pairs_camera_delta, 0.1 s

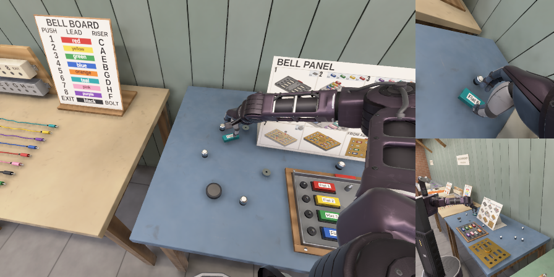R 87 -31 703, 0 65 76, -33 -72 61, 36, tips 13 16 104, 20 64 106, 5 64 105, -8 34 55, -18 33 50. Base. Camera 559, 0 -65 -76

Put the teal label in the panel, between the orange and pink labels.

position x=+0 y=+3 z=+3 grip=+1 thumb thumb_x=+0 thumb_y=-1 thumb_z=+1 index index_x=+0 index_y=+0 index_z=+0 middle middle_x=+0 middle_y=+0 middle_z=+0 ring ring_x=+0 ring_y=+0 ring_z=+0 little little_x=+0 little_y=+0 little_z=+0
